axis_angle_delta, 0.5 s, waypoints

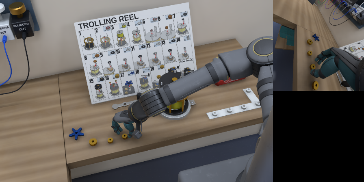R 405 289 849, 0 0 -100, 71 70 0, 27, tips 13 20 104, 20 59 105, 6 59 105. Base. Camera -220 350 1658, 70 -13 -70, -23 -97 -6

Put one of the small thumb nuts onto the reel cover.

position: -0.1 0.0 -1.5; gripper: 2.3; thumb: 0.0 0.3 0.0; index: 0.0 -0.3 0.0; middle: 0.0 -0.2 0.0
base: 0.0 0.0 0.0
